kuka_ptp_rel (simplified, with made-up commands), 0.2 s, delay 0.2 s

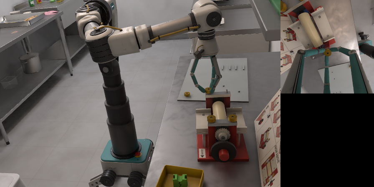R joints 89 66 -80 83 -92 98 67, 543 -415 174, 1 0 -100, -64 77 -1, 21, tips 0 -15 199, 15 8 198, -16 7 198. Torso joints 391. Base. Camera 590 -1459 727, -26 85 -46, 97 22 -13

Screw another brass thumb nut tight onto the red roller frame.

PTP_REL {A1 1.48, A2 0.20, A3 -1.95, A4 0.05, A5 0.73, A6 -0.52, A7 23.76}
GRIP(5.7)
SET_torso({t1 -1.0})
